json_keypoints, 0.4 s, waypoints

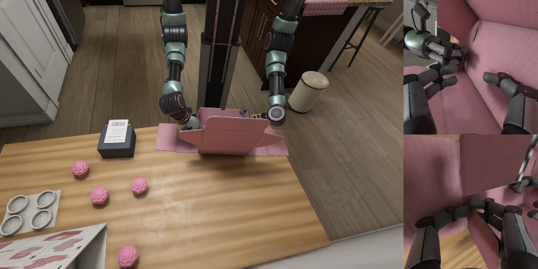R 427 -104 797, 2 45 -89, 1 89 45, 0, tips 0 -10 127, 12 7 133, -12 8 131. L 421 -13 828, 8 -88 -47, -22 44 -87, 42, tips 0 29 128, 12 -30 131, -12 -30 131. Base. Camera 913 -143 1506, -59 6 -81, 1 100 6
{"right": {"points": [424.7, -158.5, 904.2, 426.8, -113.2, 792.7, 427.0, -95.3, 801.8], "thumb": [0.0, -9.9, 126.8], "index": [11.5, 6.8, 132.5], "middle": [-11.5, 7.7, 130.6]}, "left": {"points": [411.1, 92.1, 884.1, 414.3, 0.5, 800.6, 428.1, -27.1, 854.5], "thumb": [0.0, 28.9, 128.1], "index": [11.5, -30.1, 130.7], "middle": [-11.5, -30.4, 130.6]}, "base": [0.0, 0.0, 0.000]}

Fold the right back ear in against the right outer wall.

{"right": {"points": [422.0, -157.9, 887.2, 422.4, -112.2, 775.8, 422.8, -94.4, 784.9], "thumb": [0.0, 3.3, 120.2], "index": [11.5, -7.2, 122.5], "middle": [-11.5, -7.3, 122.8]}, "left": {"points": [408.8, 93.5, 873.9, 410.4, 3.3, 786.2, 426.7, -29.1, 852.4], "thumb": [0.0, 42.6, 130.2], "index": [11.5, -30.0, 130.7], "middle": [-11.5, -30.4, 130.5]}, "base": [-0.1, 0.1, 0.000]}
